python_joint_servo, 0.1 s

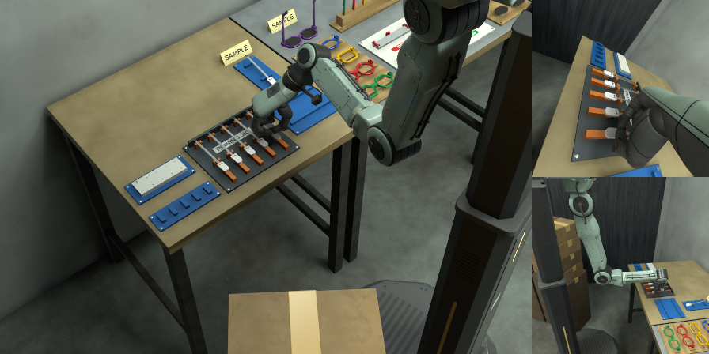R joints 24 6 91 34 -83 -70, 537 -67 20, 0 0 -100, 70 72 0, 0, tips 22 47 129, 25 63 131, 8 53 78, -14 51 70. Torso joints 741. Base. Camera -288 944 1324, 43 -50 -75, -80 -60 -5
arm.servo_j([0.412, 0.098, 1.592, 0.601, -1.455, -1.215])
arm.gripper.move(0.000)
arm.move_thumb(0.022, 0.047, 0.129)
arm.move_index(0.025, 0.063, 0.131)
arm.move_middle(0.008, 0.053, 0.078)
arm.move_ring(-0.014, 0.051, 0.070)
torso.move(0.741)
base.move(0.000, 0.000, 0.000)

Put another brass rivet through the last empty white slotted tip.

arm.move_thumb(0.022, 0.045, 0.129)
arm.move_index(0.025, 0.065, 0.131)
arm.move_middle(0.008, 0.053, 0.079)
arm.move_ring(-0.014, 0.051, 0.071)
